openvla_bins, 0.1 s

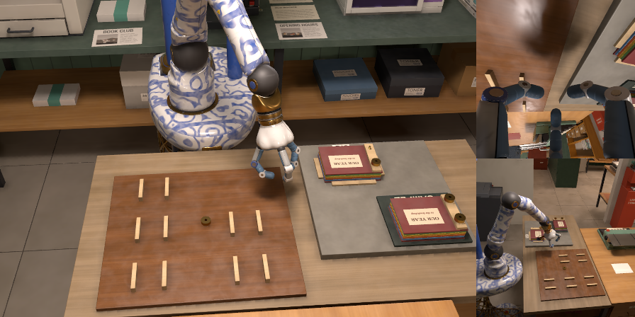R 111 47 1300, 22 91 36, 94 -10 -32, 40, tips 0 -28 132, 24 13 133, -24 14 133. Base. Camera 995, 0 -75 -66

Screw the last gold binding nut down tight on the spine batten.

113 132 124 131 106 123 72 128 128 128 128 128 128 128 128 128 128 128 128
